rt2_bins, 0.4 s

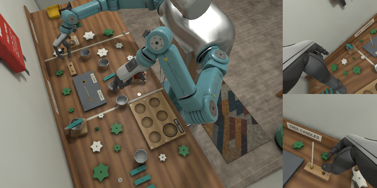R 695 -288 105, 0 45 -89, 100 -1 0, 11, tips 15 29 125, 15 65 125, 6 44 74. L 495 226 396, 0 0 -100, -100 0 0, 72, tips 15 12 123, 16 -106 124, 6 -44 75. Base. Camera 620 596 1017, -21 -44 -87, -90 43 0

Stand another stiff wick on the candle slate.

0 128 150 116 128 128 128 231 128 128 128 128 128 128 128 128 128 128 128 128 128 128 128 65 128 128 128 128 128 128 128 128 128 128 128 128
